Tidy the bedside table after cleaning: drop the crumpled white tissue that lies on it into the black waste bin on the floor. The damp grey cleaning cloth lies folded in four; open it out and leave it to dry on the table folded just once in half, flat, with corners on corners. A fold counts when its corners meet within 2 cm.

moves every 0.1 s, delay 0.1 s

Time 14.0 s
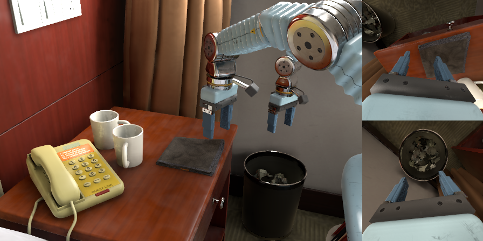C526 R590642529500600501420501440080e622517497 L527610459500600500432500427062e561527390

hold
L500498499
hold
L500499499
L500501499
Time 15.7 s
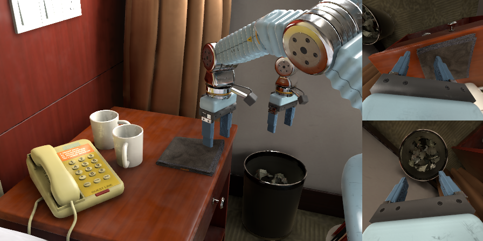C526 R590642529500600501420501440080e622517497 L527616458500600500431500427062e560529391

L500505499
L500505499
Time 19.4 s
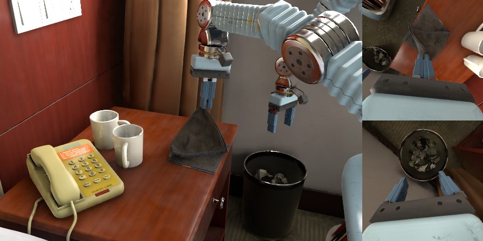C526 R590642529500600501420501440080e622517497 L518592463492599487401491493003e562536400

L494478503497518504500
L493478504497518504500
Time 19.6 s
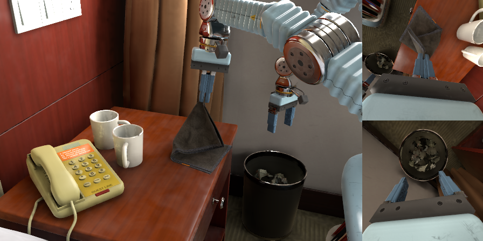C526 R590642529500600501420501440080e622517497 L517588464487598486401488506003e564538402

L494477505498518505500
L493477505499518506500
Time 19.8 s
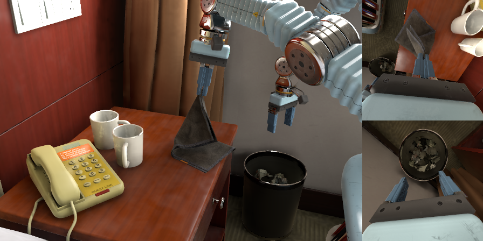C526 R590642529500600501420501440080e622517497 L516583465483598486403486519003e566539404

L493476505500518506500
L494476506500518506500
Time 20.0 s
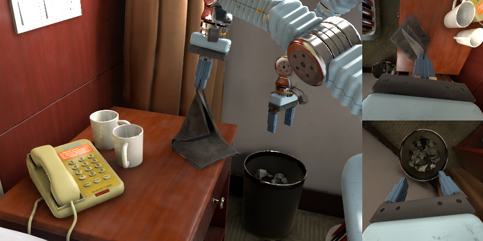C526 R590642529500600501420501440080e622517497 L514579466478597488407482532003e567539405

L494475506500518506500
L494474506499518506500
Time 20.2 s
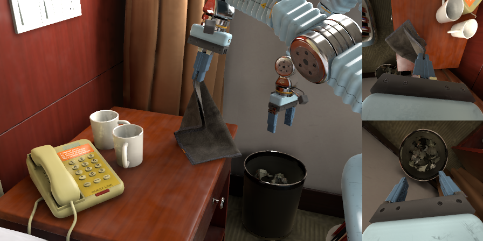C526 R590642529500600501420501440080e622517497 L513574467472596491413479544003e568538405

L494475506499518506500
L494476505499518506500
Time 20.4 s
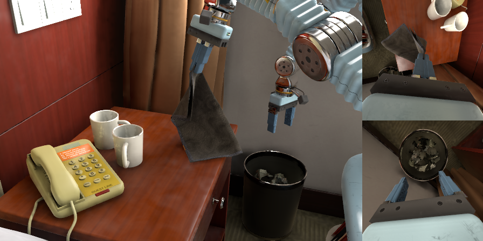C526 R590642529500600501420501440080e622517497 L511569469467594494420476555003e569538406

L494475504500518506500
L494476504499518506500
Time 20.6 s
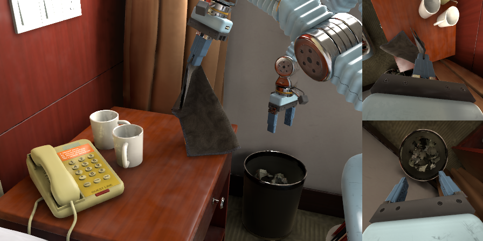C526 R590642529500600501420501440080e622517497 L510564470463593498429473565003e570538407

L494477503498518506500
L495478502497517507500
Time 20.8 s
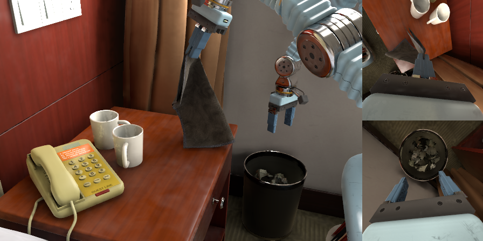C526 R590642529500600501420501440080e622517497 L509560471459591502439471574003e571536406

L495477501497517508500
L495477500497517508500
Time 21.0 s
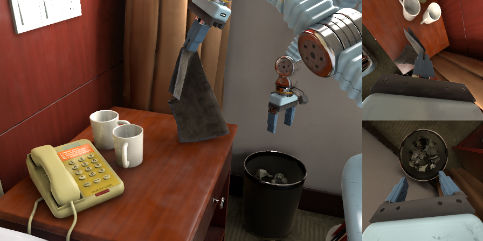C526 R590642529500600501420501440080e622517497 L507555472456590505450470581003e571535406

L494477500497517507500
L494477500496517507500
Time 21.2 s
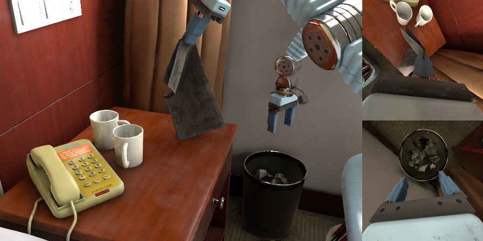C526 R590642529500600501420501440080e622517497 L506550472451587510465470589003e572530402

L494478501497516507500
L495480500497514506500
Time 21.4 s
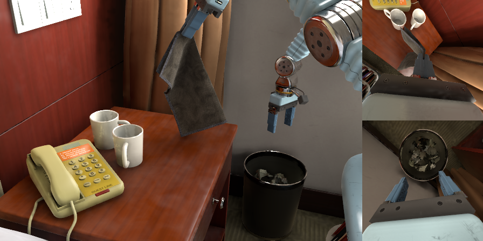C526 R590642529500600501420501440080e622517497 L505547472449585513474471592003e572529402

L497487499498509504500
hold
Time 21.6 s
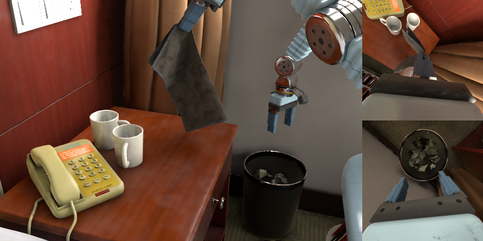C526 R590642529500600501420501440080e622517497 L503542473447583516485472595003e572528401

hold
hold
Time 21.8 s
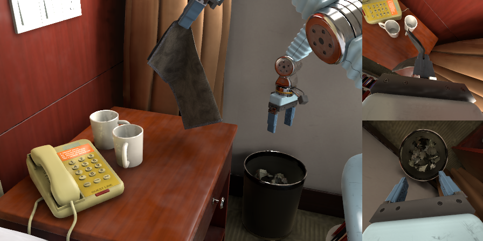C526 R590642529500600501420501440080e622517497 L503541473446582517489473596003e572528401

hold
hold
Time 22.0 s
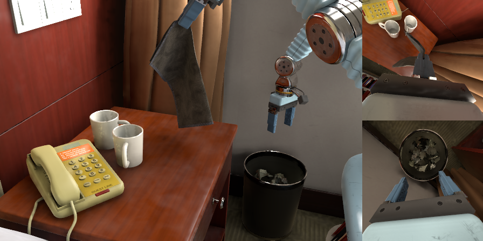C526 R590642529500600501420501440080e622517497 L503541473446582517489473596003e572528401

L501499498
L502500498
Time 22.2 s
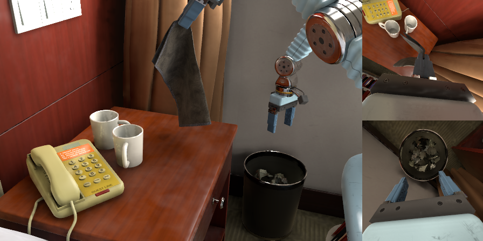C526 R590642529500600501420501440080e622517497 L503541473446582517489473596003e572528401

hold
L501498498
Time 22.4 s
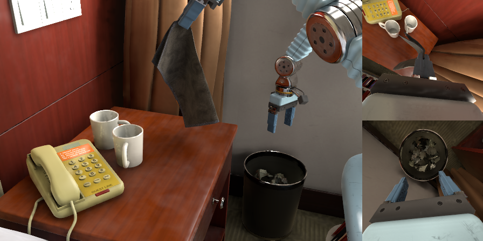C526 R590642529500600501420501440080e622517497 L503542473446582517488473596003e572527400

hold
hold
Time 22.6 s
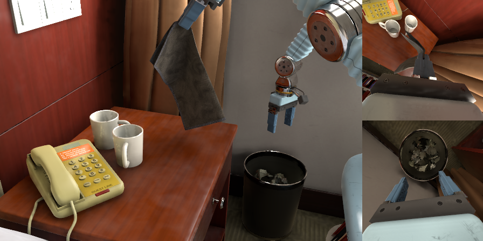C526 R590642529500600501420501440080e622517497 L503542473446582517489473596003e572527400

hold
hold
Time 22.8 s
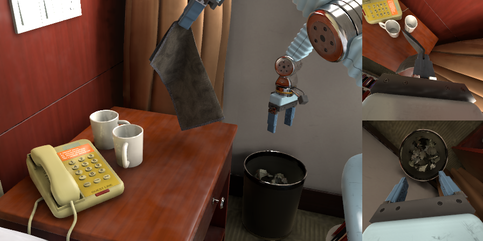C526 R590642529500600501420501440080e622517497 L503542473446582517488473596003e572527400

hold
hold
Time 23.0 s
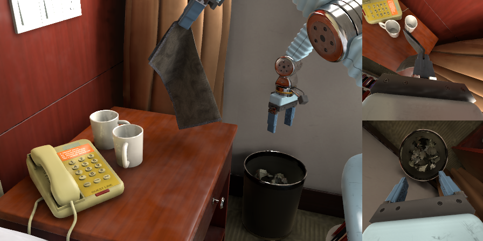C526 R590642529500600501420501440080e622517497 L503542473446582517489473596003e572527400

hold
hold
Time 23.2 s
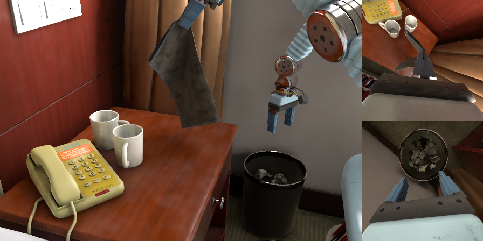C526 R590642529500600501420501440080e622517497 L503542473446582517489473596003e572527400

hold
hold
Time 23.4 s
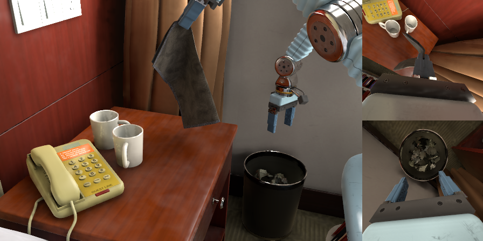C526 R590642529500600501420501440080e622517497 L503542473446582517489473596003e572527400

hold
hold
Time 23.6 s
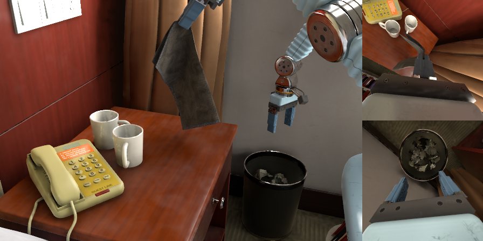C526 R590642529500600501420501440080e622517497 L503542473446582517489473596003e572527400

hold
hold
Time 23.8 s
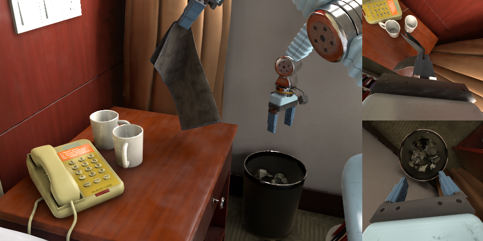C526 R590642529500600501420501440080e622517497 L503542473446582517489473596003e572527400

hold
hold
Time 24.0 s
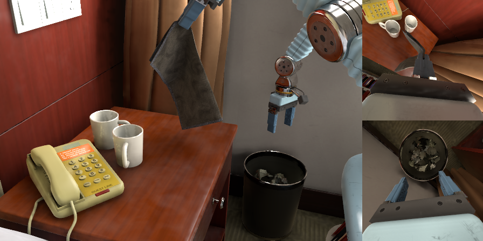C526 R590642529500600501420501440080e622517497 L503542473446582517489473596003e572527400

hold
hold
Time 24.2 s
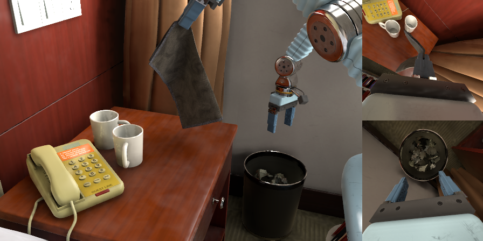C526 R590642529500600501420501440080e622517497 L503542473446582517489473596003e572527400

hold
hold
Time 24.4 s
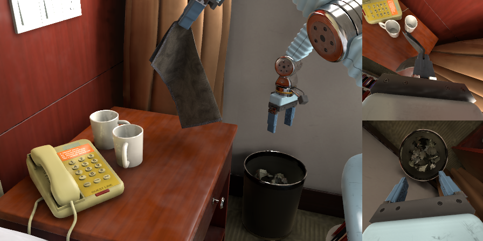C526 R590642529500600501420501440080e622517497 L503542473446582517489473596003e572527400

hold
hold
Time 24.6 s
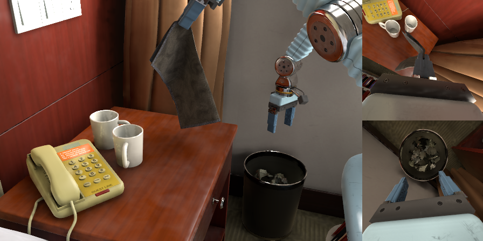C526 R590642529500600501420501440080e622517497 L503542473446582517489473596003e572527400

hold
hold
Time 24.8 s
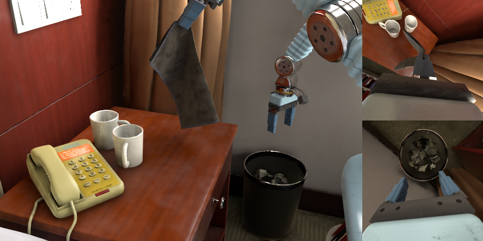C526 R590642529500600501420501440080e622517497 L503542473446582517489473596003e572527400

hold
hold
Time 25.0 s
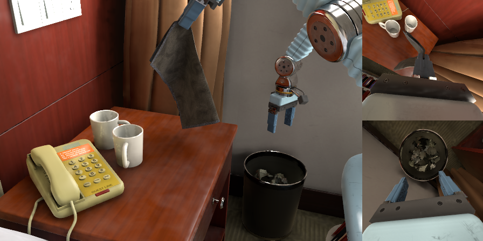C526 R590642529500600501420501440080e622517497 L503542473446582517489473596003e572527400

hold
hold
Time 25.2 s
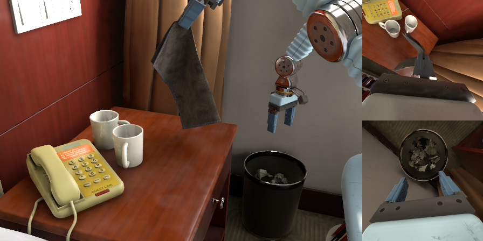C526 R590642529500600501420501440080e622517497 L503542473446582517489473596003e572527400

hold
hold
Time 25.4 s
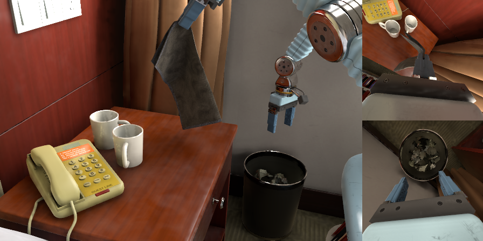C526 R590642529500600501420501440080e622517497 L503542473446582517489473596003e572527400

hold
hold
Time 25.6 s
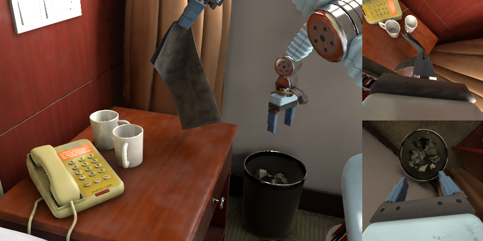C526 R590642529500600501420501440080e622517497 L503542473446582517489473596003e572527400

hold
hold
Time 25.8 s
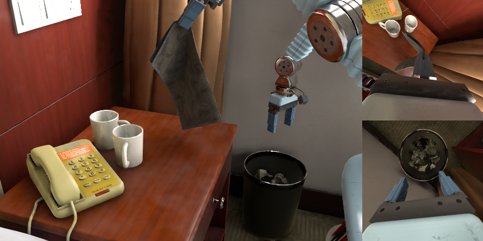C526 R590642529500600501420501440080e622517497 L503542473446582517489473596003e572527400

hold
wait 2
L501499498501499500500
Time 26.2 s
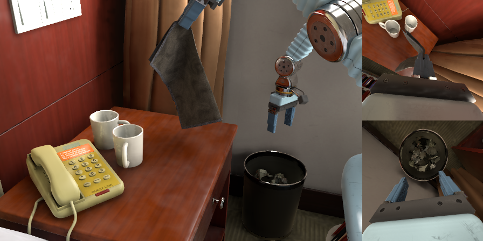C526 R590642529500600501420501440080e622517497 L503542473446582517489473596003e572527400

L501500494502493501500
L501500490503486501500
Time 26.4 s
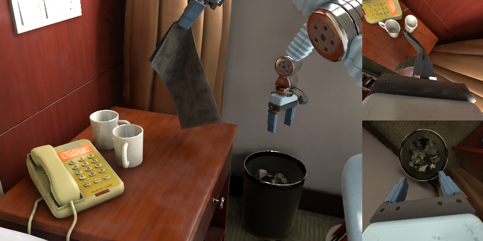C526 R590642529500600501420501440080e622517497 L503542473446582517487472595003e572526399

L501500488504483501500
L501500488504482501500
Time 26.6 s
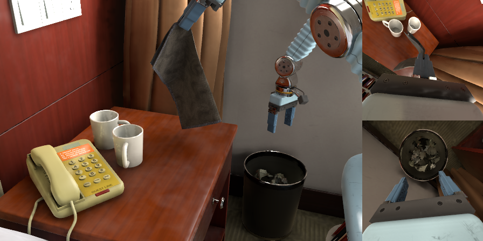C526 R590642529500600501420501440080e622517497 L503542471443581513477470592003e572524398

L501501487504481501500
L502502487504481501500
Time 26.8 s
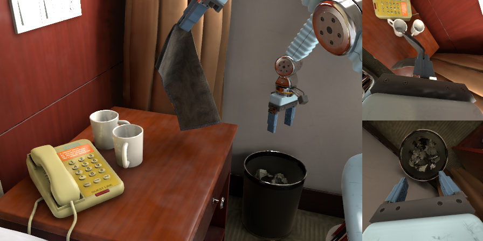C526 R590642529500600501420501440080e622517497 L503542468441581507465467588003e573523398

L502501487504481502500
L502500487503481502500
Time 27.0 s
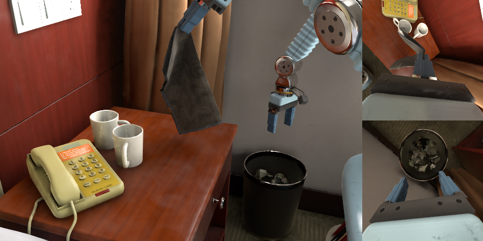C526 R590642529500600501420501440080e622517497 L503543465440580500451463579003e574523398

L502501488503482501500
L501501489503484501500
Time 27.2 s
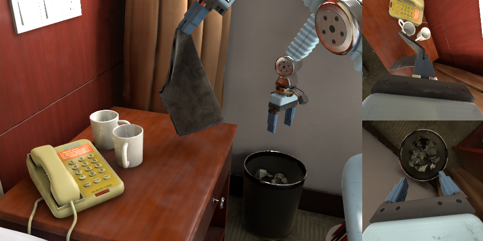C526 R590642529500600501420501440080e622517497 L504544464439579495444461573003e575524399

L501500492502490501500
L501499496501496500500
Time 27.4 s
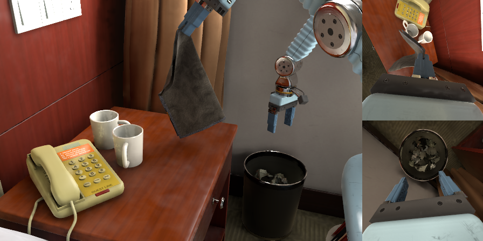C526 R590642529500600501420501440080e622517497 L504544462439579491437460566003e575526401

hold
hold
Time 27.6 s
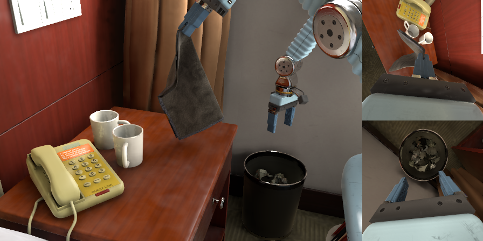C526 R590642529500600501420501440080e622517497 L504544461440579490436459565003e575526402

hold
hold
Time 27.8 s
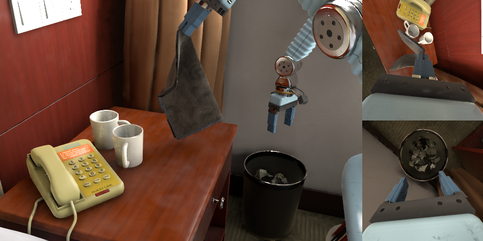C526 R590642529500600501420501440080e622517497 L504544461440579490436459565003e575526402

hold
hold
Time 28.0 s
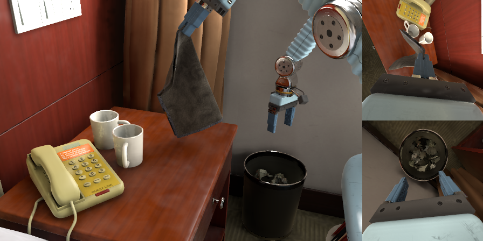C526 R590642529500600501420501440080e622517497 L504544461440579490436459565003e575526402

hold
hold
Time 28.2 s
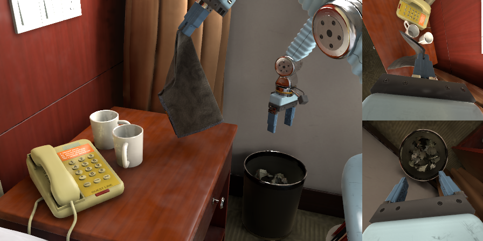C526 R590642529500600501420501440080e622517497 L504544462440579490436459565003e575526402

L501499498
hold
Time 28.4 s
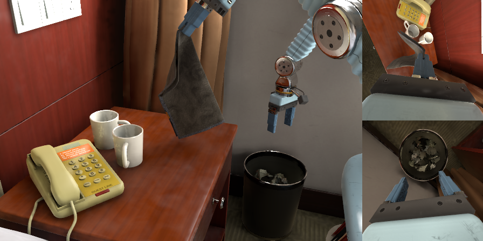C526 R590642529500600501420501440080e622517497 L504544461440579490436459565003e575526402

hold
hold
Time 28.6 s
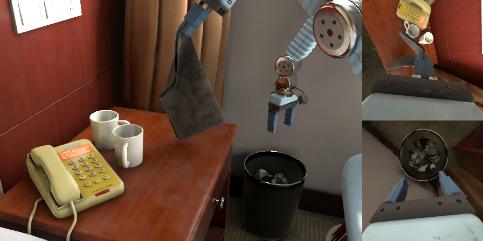C526 R590642529500600501420501440080e622517497 L504544461440579490436459565003e575526401

hold
hold
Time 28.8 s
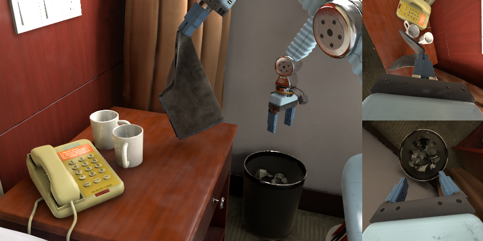C526 R590642529500600501420501440080e622517497 L504544461440579490436459565003e575526401

hold
hold
hold
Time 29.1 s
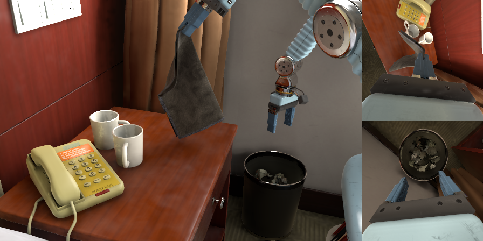C526 R590642529500600501420501440080e622517497 L504544461440579490436459565003e575526401

hold
hold
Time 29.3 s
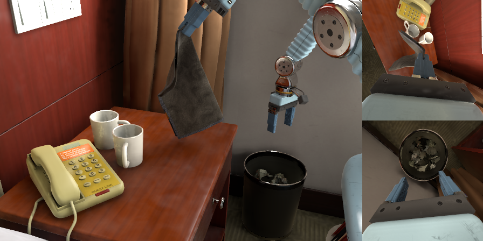C526 R590642529500600501420501440080e622517497 L504544461440579490436459565003e575526401

hold
hold
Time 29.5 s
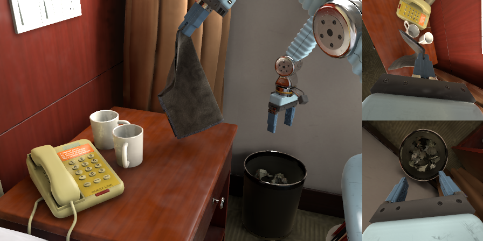C526 R590642529500600501420501440080e622517497 L504544461440579490436459565003e575526401

hold
hold
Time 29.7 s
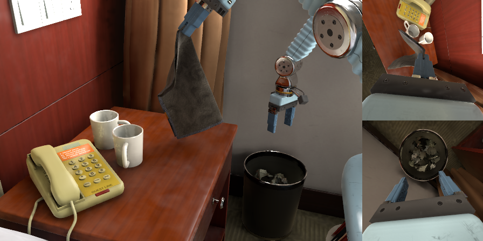C526 R590642529500600501420501440080e622517497 L504544461440579490436459565003e575526401

L497509491501495501500
L494519483502490501500
